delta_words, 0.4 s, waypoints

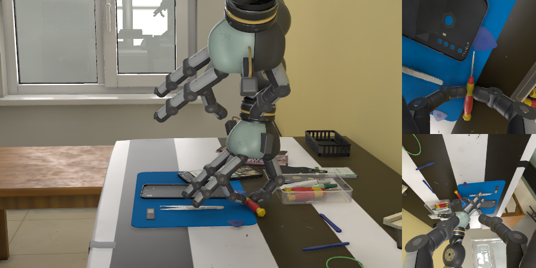R 51 142 771, -3 83 56, -100 0 -6, 29, tips 0 -24 145, 23 103 129, 0 23 146, -23 103 129. L 81 344 973, -10 99 -3, 93 10 35, 6, tips 0 14 130, 23 -103 129, 0 -10 131, -23 -103 129. Base. Camera 1051, 0 22 97, 100 0 0

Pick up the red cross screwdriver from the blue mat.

R up 1 tipaway 0 open 1t500500500i500500500m500500500 L right 0 close 6t500495496i500507506m500510493r500507506 B500499500
